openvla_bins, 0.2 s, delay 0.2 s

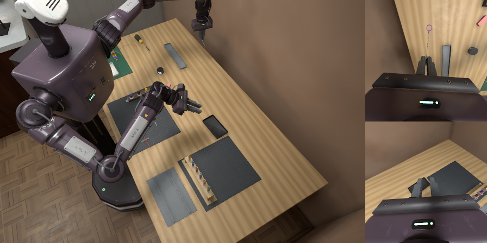R 71 -58 1061, 85 32 43, -3 83 -55, 19. L 113 -496 1397, 4 56 83, -96 24 -11, 5. Base. Camera 1905, -5 -55 -83

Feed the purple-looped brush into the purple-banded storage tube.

127 120 115 128 128 128 45 127 120 116 128 128 128 13 128 128 128
